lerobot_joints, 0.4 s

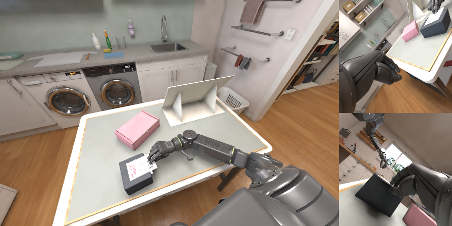R joints 11 46 -35 98 141 -59 -101, 390 -93 887, 3 82 -57, 1 57 82, 4, tips 13 31 104, 20 47 105, 6 47 105, -9 34 55, -18 33 50. L joints 83 114 -104 131 110 -25 -40, 351 352 951, 21 -15 -97, -79 55 -26, 5, tips 12 -31 104, 18 -48 105, 3 -48 105, -10 -48 102, -23 -50 91. Torso joints 726. Base. Head -28 42. Camera 125 -39 1403, 66 -35 -67, -47 -88 0
{"right_j1.pos": 11.4, "right_j2.pos": 45.8, "right_j3.pos": -34.6, "right_j4.pos": 98.3, "right_j5.pos": 141.3, "right_j6.pos": -59.1, "right_j7.pos": -100.7, "right_grip.pos": 4, "right_thumb_x.pos": 12.7, "right_thumb_y.pos": 31.0, "right_thumb_z.pos": 104.4, "right_index_x.pos": 19.6, "right_index_y.pos": 46.9, "right_index_z.pos": 105.0, "right_middle_x.pos": 5.7, "right_middle_y.pos": 47.5, "right_middle_z.pos": 105.3, "right_ring_x.pos": -8.6, "right_ring_y.pos": 33.9, "right_ring_z.pos": 55.3, "right_little_x.pos": -18.0, "right_little_y.pos": 32.9, "right_little_z.pos": 49.9, "left_j1.pos": 83.0, "left_j2.pos": 113.7, "left_j3.pos": -104.4, "left_j4.pos": 130.8, "left_j5.pos": 109.9, "left_j6.pos": -25.1, "left_j7.pos": -39.6, "left_grip.pos": 6, "left_thumb_x.pos": 12.3, "left_thumb_y.pos": -30.5, "left_thumb_z.pos": 104.5, "left_index_x.pos": 17.6, "left_index_y.pos": -47.7, "left_index_z.pos": 105.2, "left_middle_x.pos": 3.5, "left_middle_y.pos": -47.7, "left_middle_z.pos": 104.9, "left_ring_x.pos": -10.5, "left_ring_y.pos": -48.5, "left_ring_z.pos": 102.2, "left_little_x.pos": -22.8, "left_little_y.pos": -50.0, "left_little_z.pos": 91.5, "t1.pos": 725.8, "forward.pos": 0.0, "left.pos": 0.0, "turn_left.pos": 0.0, "pan.pos": -28.0, "tilt.pos": 42.0}

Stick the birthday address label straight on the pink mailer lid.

{"right_j1.pos": 11.5, "right_j2.pos": 45.8, "right_j3.pos": -34.6, "right_j4.pos": 98.3, "right_j5.pos": 141.2, "right_j6.pos": -59.1, "right_j7.pos": -100.6, "right_grip.pos": 0, "right_thumb_x.pos": 13.8, "right_thumb_y.pos": 39.4, "right_thumb_z.pos": 102.0, "right_index_x.pos": 19.4, "right_index_y.pos": 43.1, "right_index_z.pos": 104.3, "right_middle_x.pos": 4.7, "right_middle_y.pos": 43.5, "right_middle_z.pos": 103.3, "right_ring_x.pos": -8.5, "right_ring_y.pos": 33.9, "right_ring_z.pos": 50.9, "right_little_x.pos": -17.6, "right_little_y.pos": 32.9, "right_little_z.pos": 46.6, "left_j1.pos": 83.0, "left_j2.pos": 113.7, "left_j3.pos": -104.4, "left_j4.pos": 130.8, "left_j5.pos": 109.9, "left_j6.pos": -25.1, "left_j7.pos": -39.6, "left_grip.pos": 5, "left_thumb_x.pos": 12.2, "left_thumb_y.pos": -30.4, "left_thumb_z.pos": 104.5, "left_index_x.pos": 17.5, "left_index_y.pos": -47.6, "left_index_z.pos": 105.3, "left_middle_x.pos": 3.0, "left_middle_y.pos": -47.1, "left_middle_z.pos": 105.3, "left_ring_x.pos": -10.5, "left_ring_y.pos": -48.8, "left_ring_z.pos": 102.0, "left_little_x.pos": -22.9, "left_little_y.pos": -50.5, "left_little_z.pos": 91.5, "t1.pos": 725.7, "forward.pos": 0.0, "left.pos": 0.2, "turn_left.pos": 0.0, "pan.pos": -27.9, "tilt.pos": 42.0}
